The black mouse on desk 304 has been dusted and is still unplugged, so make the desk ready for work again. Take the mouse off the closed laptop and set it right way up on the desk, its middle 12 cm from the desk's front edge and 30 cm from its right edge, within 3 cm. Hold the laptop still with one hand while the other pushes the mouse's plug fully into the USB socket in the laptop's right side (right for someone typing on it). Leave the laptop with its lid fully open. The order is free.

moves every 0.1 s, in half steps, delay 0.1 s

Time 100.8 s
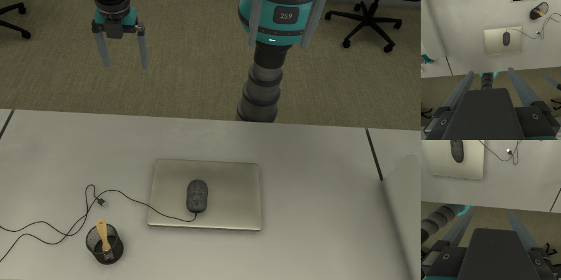C553 R458638408499600500400499502080e441608467 L538592373500600500400500501080e582552420

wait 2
R500504500500502500500
R498508498500504498500
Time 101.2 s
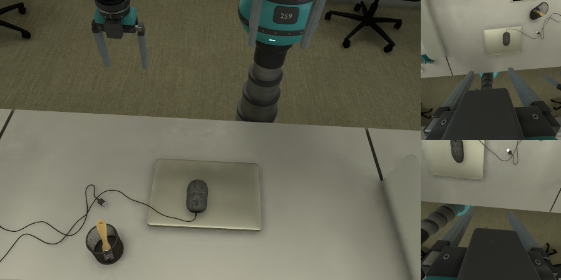C553 R458638408499600499400499502080e441608467 L538592373500600500400500501080e582552420

R495514497500506498500
R495520497500508498500
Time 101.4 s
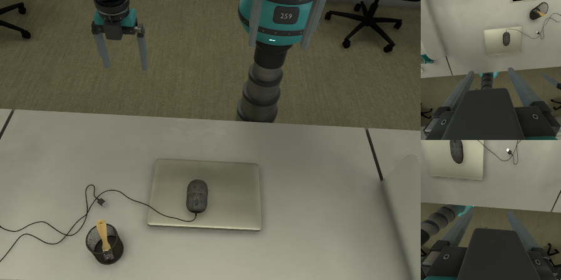C553 R458639408500600499400500504080e441608467 L538592373500600500400500501080e582552420

R495524495500510498500e502520502
R494530493499512496500e502522500
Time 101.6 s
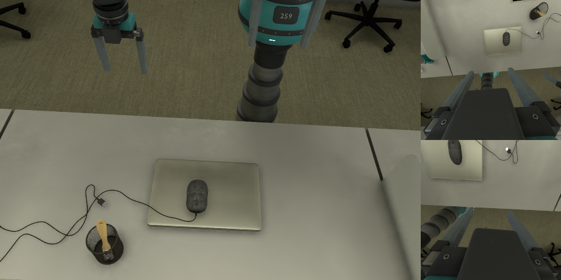C553 R457641407501600499400501508080e441609467 L538592373500600500400500501080e582552420

R496536491499512496500e502526502
R498542490499514496500e504530499
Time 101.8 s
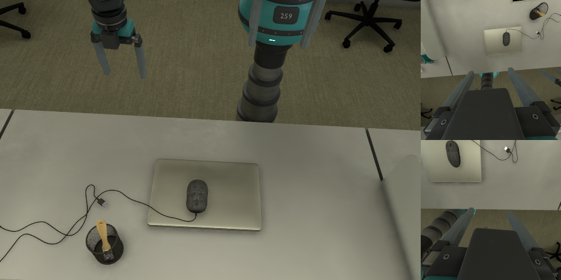C553 R457644407502600499401502511080e442612467 L538592373500600500400500501080e582552420

R501544485499514494500e504532501
R505552485501514494500e505534497
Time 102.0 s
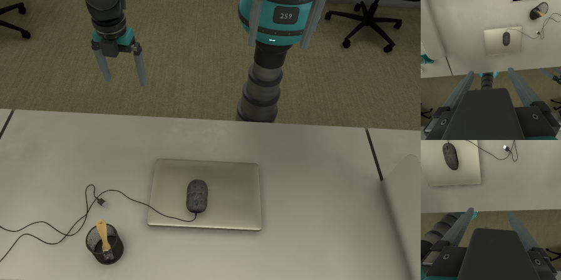C553 R456650405504600499402504518080e442615468 L538592373500600500400500501080e582552420

R510556481501514494500e508538490
R518558478499512496500e510540488
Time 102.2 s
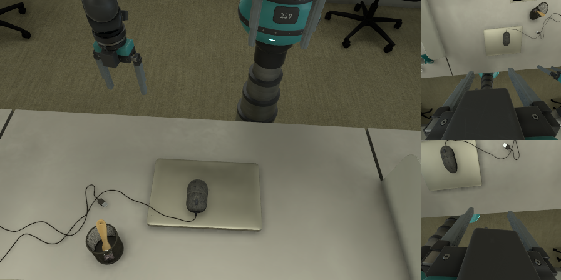C553 R457656403506600499403506523080e442619467 L538592373500600500400500501080e582552420

R523558473499510496500e511542483
R528560469499510494500e513542477
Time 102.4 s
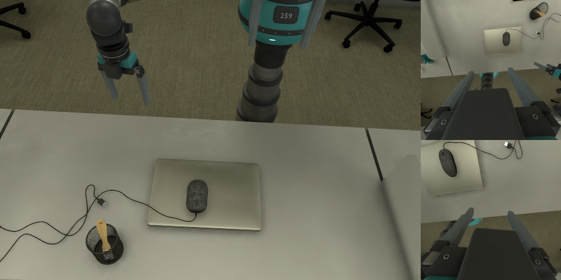C553 R459662401508600498404508528080e443623466 L538592373500600500400500501080e582552420

R536560466499508496500e515540474
R543558464500504498500e516538470
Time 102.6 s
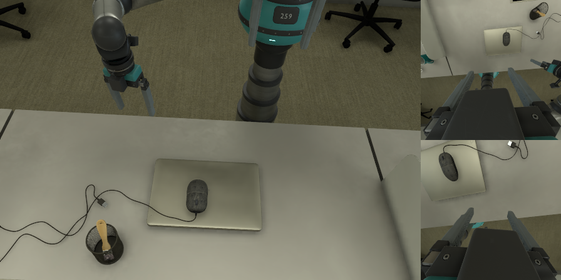C553 R462669397510599498406510531080e445628463 L538592373500600500400500501080e582552420

R551556460498502498500e517536468
R555552459498500498500e519532465
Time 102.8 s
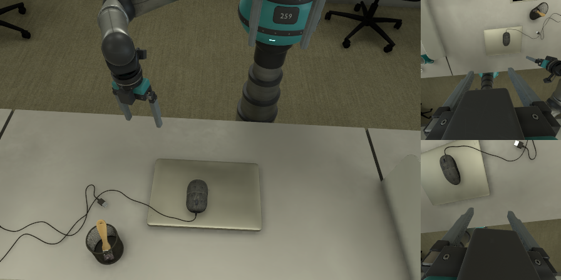C553 R467676393510599498406510532080e447632459 L538592373500600500400500501080e582552420

R557546459496498501500e522528460
R560542458494496501500e522524458
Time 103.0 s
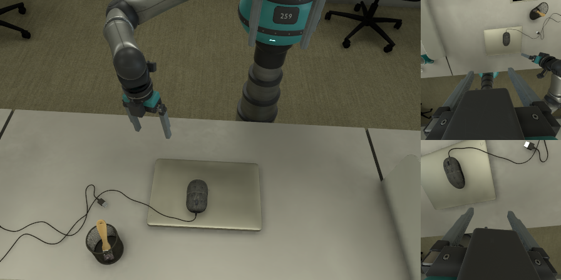C553 R473681388511599497406511532080e449635455 L538592373500600500400500501080e582552420

R560536458495494503500e521518456
R560530458495492503500e523512454
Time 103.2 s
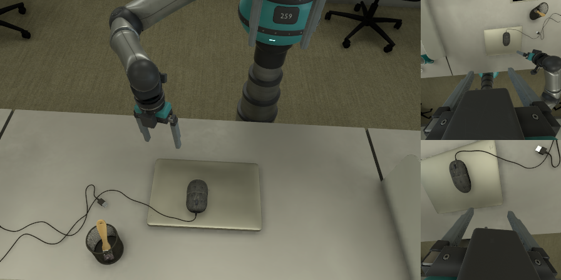C553 R480686384510599496405511530080e451638450 L538592373500600500400500501080e582552420

R559526461493490506500e521508456
R554522466492490508500e520504459
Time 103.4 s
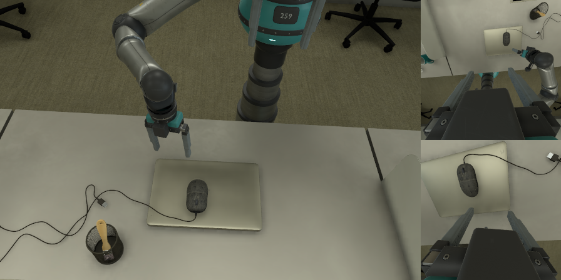C553 R487689379508599494404509527080e454640445 L538592373500600500400500501080e582552420

R550516467491492506500e520502461
R546512467493492506500e519500463
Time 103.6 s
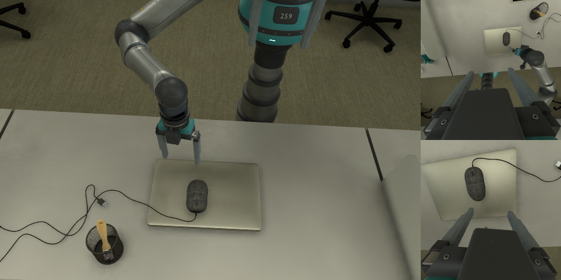C553 R492691375505599491403507523080e456640440 L538592373500600500400500501080e582552420

R541510473493492508500e517496466
R534506476493492508500e514494472
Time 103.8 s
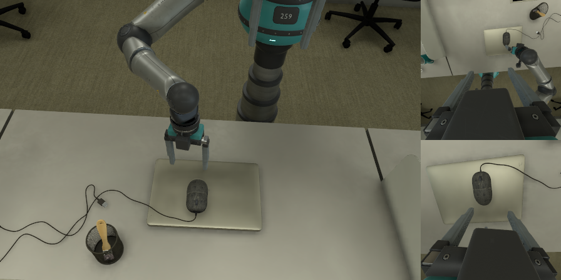C553 R497693371503599489402505520080e459640436 L538592373500600500400500501080e582552420

R528504480493492506500e513496477
R523504483493492506500e510496481
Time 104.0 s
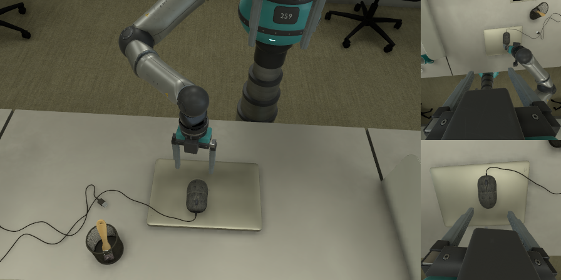C553 R501693369500599486401503517080e461640432 L538592373500600500400500501080e582552420

R517502486495494503500e507496486
R512500491497498503500e506496489
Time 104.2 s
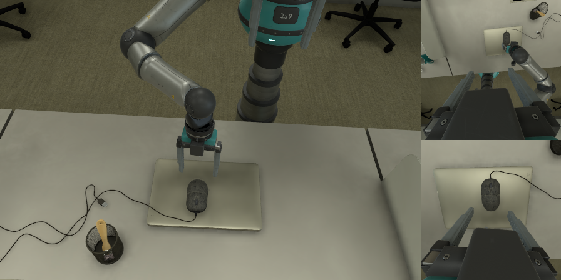C553 R503694367499599484401501514080e462639430 L538592373500600500400500501080e582552420

R507502494498498502500e503498493
hold
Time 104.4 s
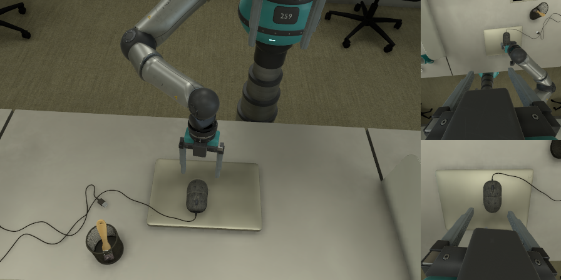C553 R504694366498599483401500513080e463639428 L538592373500600500400500501080e582552420

R500500500
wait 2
R494528491500492500500
